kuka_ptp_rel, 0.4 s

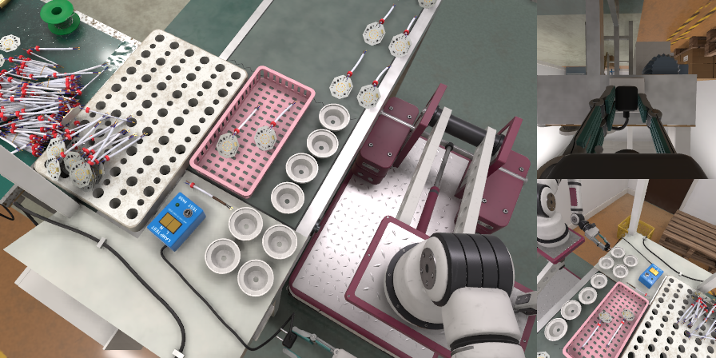R joints -28 76 -9 137 -82 52 33, 551 -166 664, -2 -94 -33, 100 -2 1, 35. Torso joints 300. Camera 589 -210 1660, -33 -20 -92, -51 86 0

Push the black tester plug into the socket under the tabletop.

PTP_REL {A1 -0.59, A2 1.18, A3 0.33, A4 -0.51, A5 0.35, A6 0.79, A7 -0.04}
GRIP(0.1)
